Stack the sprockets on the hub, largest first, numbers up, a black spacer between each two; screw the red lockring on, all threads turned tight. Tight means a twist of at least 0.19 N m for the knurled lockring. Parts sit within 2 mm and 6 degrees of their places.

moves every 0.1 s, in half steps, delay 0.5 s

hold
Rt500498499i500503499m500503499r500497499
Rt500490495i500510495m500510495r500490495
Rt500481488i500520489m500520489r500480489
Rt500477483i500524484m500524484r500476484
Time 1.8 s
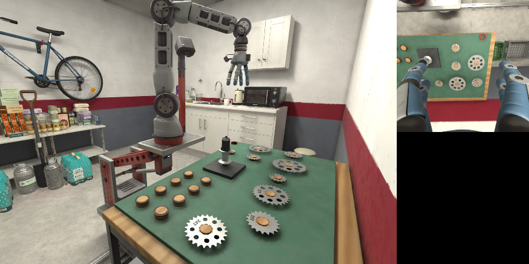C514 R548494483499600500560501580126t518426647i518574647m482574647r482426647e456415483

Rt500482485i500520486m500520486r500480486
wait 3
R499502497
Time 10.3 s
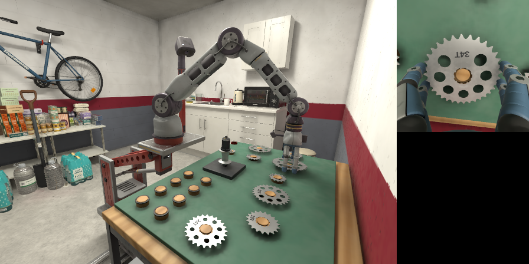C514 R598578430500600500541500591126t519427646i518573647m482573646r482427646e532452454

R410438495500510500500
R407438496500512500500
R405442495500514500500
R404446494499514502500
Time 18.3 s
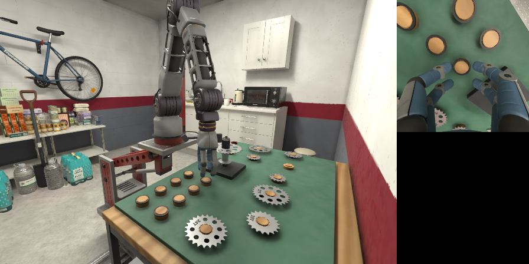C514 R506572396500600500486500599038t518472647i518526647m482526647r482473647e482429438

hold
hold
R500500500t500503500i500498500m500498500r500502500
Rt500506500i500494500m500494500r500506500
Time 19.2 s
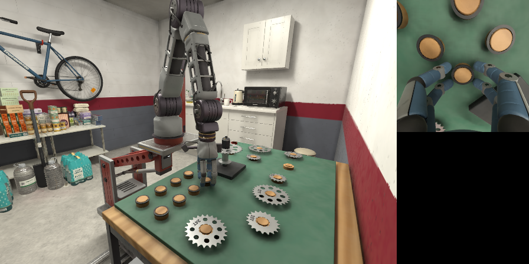C514 R506581396500600500486500599038t518473647i518527647m482527647r482473647e486433431

hold
R500492500t500501500
R500482500
R500472500
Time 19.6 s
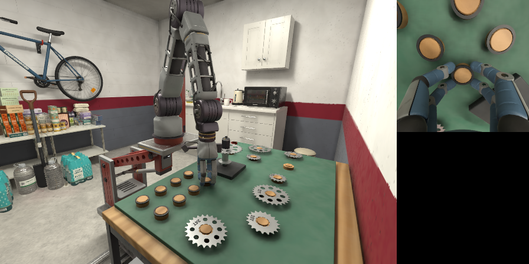C514 R506581396500600500486500599026t518479647i518521647m482521647r482479647e486433431

R502466501
R504456505500502500500
R507446509500506500500
R512436519500514500500
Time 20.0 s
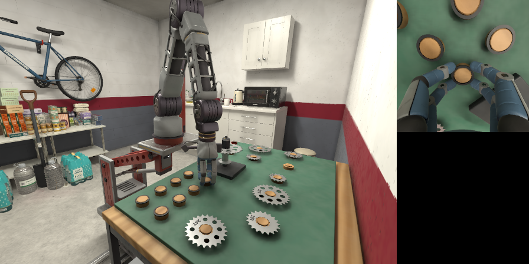C514 R506580396500600500486500599025t518480646i518521646m482521647r482479647e486433431

R517430526501524498500
R521436531501532498500
R521448531502536501500
R523458532502536501500
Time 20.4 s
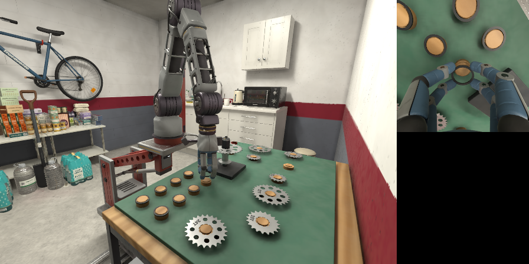C514 R506574396500600500486500599025t518480647i518521646m482521647r482479647e483429437

R523460532500536500500
R523464532501536498500
R524468533501536498500
R527470537503536499500
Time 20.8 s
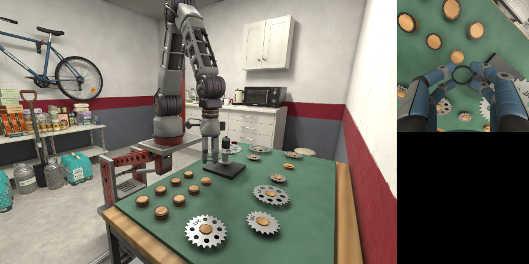C514 R509560401501600500502500600025t518480647i518521646m482521647r482479647e478423449

R529468541502536501500
R532470547500534500500
R537472552500532500500
R537480555501524498500
